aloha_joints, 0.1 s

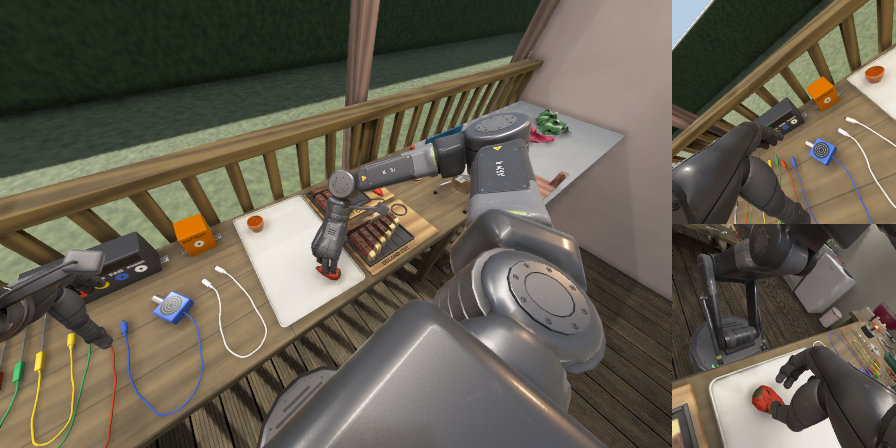R joints 97 68 -122 108 -56 61 83, 314 -275 68, 0 0 -100, -47 88 0, 25, tips 15 27 124, 24 66 125, 6 66 125, -10 40 66, -21 39 60. L joints 91 49 -82 131 57 -90 80, 418 143 235, 0 0 -100, -100 1 0, 96, tips 15 12 123, 21 -106 124, 4 -106 125, -13 -107 122, -28 -104 102. Torso joints 285. Base. Head -41 47. Camera 74 -53 612, 48 -45 -76, -65 -76 3
[1.587, 0.848, -1.434, 2.290, 0.992, -1.568, 1.403, 1.00, 0.015, 0.012, 0.123, 0.021, -0.106, 0.124, 0.004, -0.106, 0.125, -0.013, -0.107, 0.122, -0.028, -0.104, 0.102, 1.696, 1.193, -2.132, 1.888, -0.972, 1.065, 1.440, 0.26, 0.015, 0.027, 0.124, 0.024, 0.066, 0.125, 0.006, 0.066, 0.125, -0.010, 0.040, 0.066, -0.021, 0.039, 0.060, 0.285, 0.000, 0.000, 0.000, -0.714, 0.821]

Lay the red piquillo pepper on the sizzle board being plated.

[1.587, 0.848, -1.434, 2.290, 0.992, -1.568, 1.403, 1.00, 0.015, 0.012, 0.123, 0.021, -0.106, 0.124, 0.004, -0.106, 0.125, -0.013, -0.107, 0.122, -0.028, -0.104, 0.102, 1.683, 1.184, -2.132, 1.878, -0.972, 1.060, 1.425, 0.30, 0.015, 0.023, 0.124, 0.024, 0.070, 0.125, 0.006, 0.070, 0.125, -0.010, 0.040, 0.066, -0.021, 0.039, 0.059, 0.285, 0.000, 0.000, 0.000, -0.712, 0.821]
